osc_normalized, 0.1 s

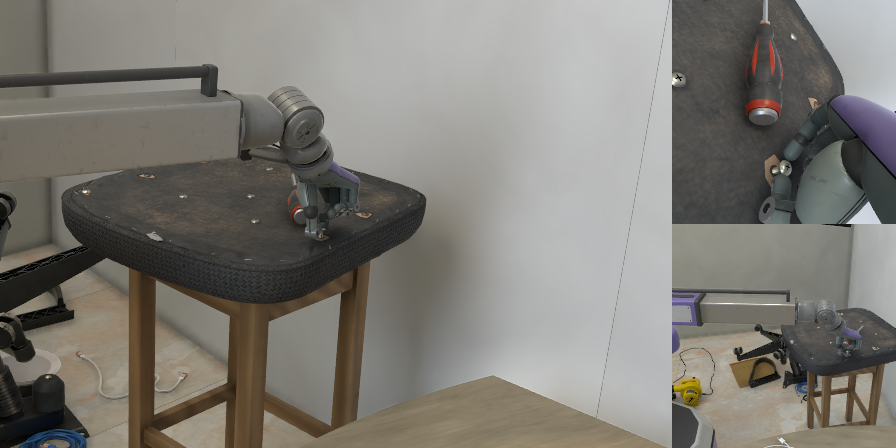R 559 730 206, 13 -2 -99, 10 100 -1, 3, tips 17 32 103, 18 64 105, 7 35 85, -9 32 77, -18 32 69. Camera 964 -713 783, -24 90 -35, 96 28 7

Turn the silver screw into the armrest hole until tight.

[0.000, 0.002, -0.003, 0.006, -0.025, 0.100, 0.95, 0.000, 0.000, 0.000, 0.000, 0.000, 0.000, 0.000, 0.000, 0.000, 0.000, 0.000, 0.000, 0.000, 0.000, 0.000]
